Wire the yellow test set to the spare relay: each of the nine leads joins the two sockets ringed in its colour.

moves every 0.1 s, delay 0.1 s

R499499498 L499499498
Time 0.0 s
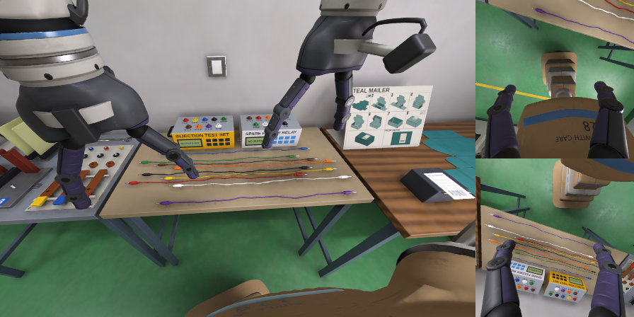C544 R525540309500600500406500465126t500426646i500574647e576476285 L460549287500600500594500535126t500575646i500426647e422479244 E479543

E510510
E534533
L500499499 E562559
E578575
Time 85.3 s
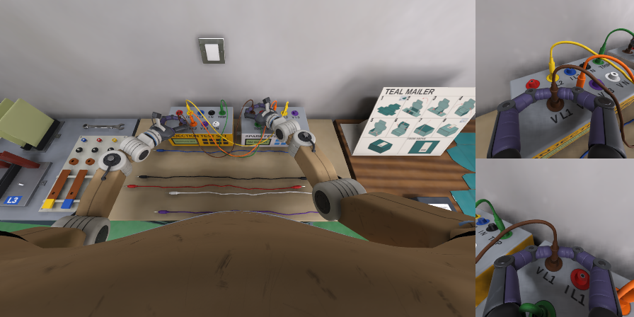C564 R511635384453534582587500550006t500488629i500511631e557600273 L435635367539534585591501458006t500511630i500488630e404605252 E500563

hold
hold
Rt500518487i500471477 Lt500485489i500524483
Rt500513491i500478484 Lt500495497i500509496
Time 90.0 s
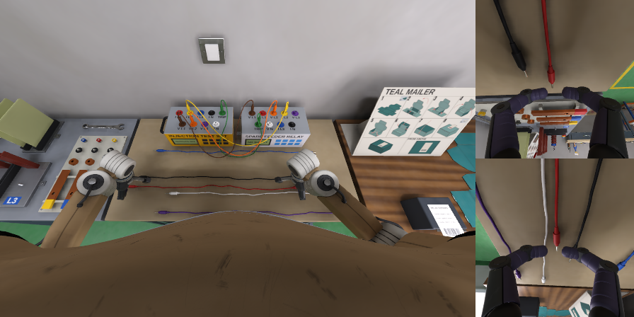C564 R559662300529596501497500600020t500481630i500518630e583607245 L381662300455589500500500400021t500519630i500482631e395602235 E500563

hold
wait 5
R499502500500498500500 L501501501
R499506501500496500500 L501504503
R499513501500496500500 L501511503500501500500
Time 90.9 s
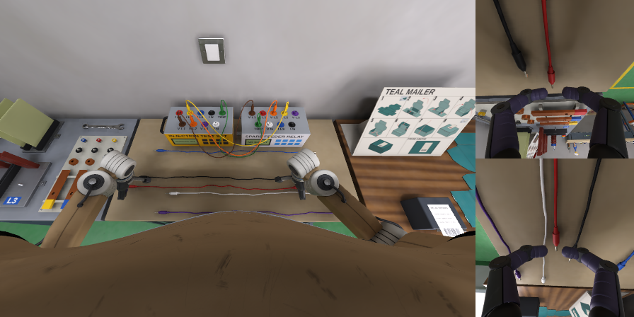C564 R559662300529596501497500600020t500481630i500518630e583607245 L381662301455589500500500400021t500519630i500482631e395602235 E500563

R499517501500497500500 L501516502
R499516500501498500500 L501515500
R500511499 L501511499
R501506499 L501506499
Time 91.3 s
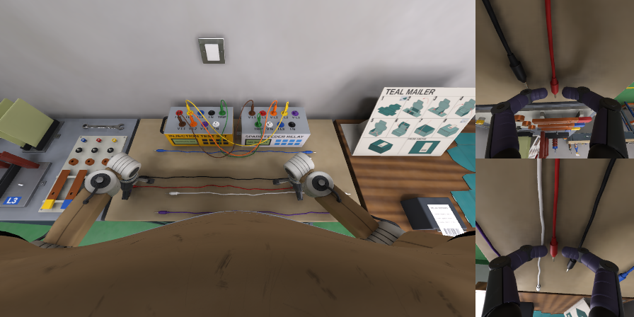C564 R558669301529596502492500600020t500481630i500518630e583607246 L381668302455589500500500400021t500519630i500482631e393602237 E500563

R501503499
L501500500
hold
R501501500500500500500t500499502
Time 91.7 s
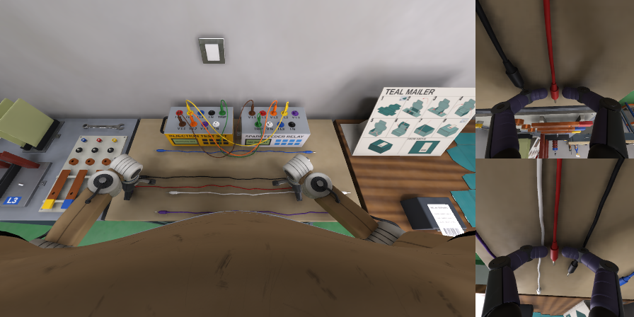C564 R558670301529596503492500600020t500482629i500518630e583607246 L382670302455589500500500400020t500519630i500482631e393602238 E500563

hold
hold
Rt500503502i500495500 Lt500494500i500505500
Rt500504501
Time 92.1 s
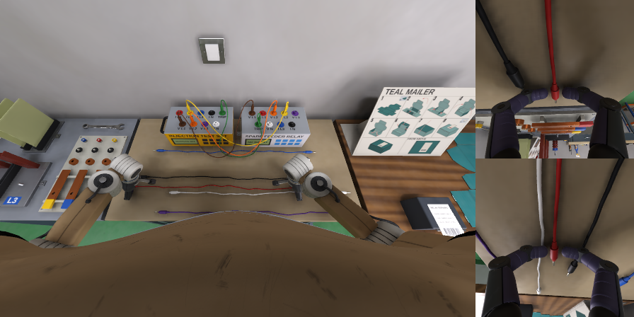C564 R558670301529596502492500600020t500482629i500518630e582607246 L382670302455589500500500400020t500519630i500482630e393602238 E500563

Rt500499501i500495500 L501499499
Ri500495500 L501499499500500501500t500497500i500505500
Ri500495500 Lt500502500i500501500
Ri500495500 Lt500495496i500511493
